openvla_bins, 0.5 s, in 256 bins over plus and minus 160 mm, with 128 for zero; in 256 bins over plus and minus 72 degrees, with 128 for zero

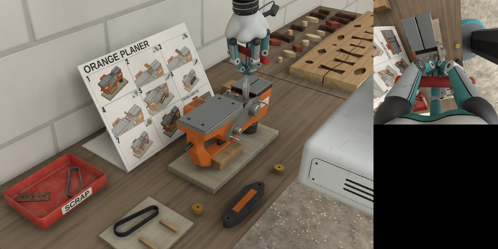R 154 -143 1030, 12 80 59, -25 60 -76, 3, tips 0 -10 147, 9 -3 147, 4 8 148, -6 7 146, -10 -3 147. Base. Camera 698, 0 -84 -54

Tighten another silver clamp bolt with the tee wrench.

128 129 129 128 129 129 32 128 128 128 128 128 128 129 128 128 128 129 129 128 128 128 128 128 128
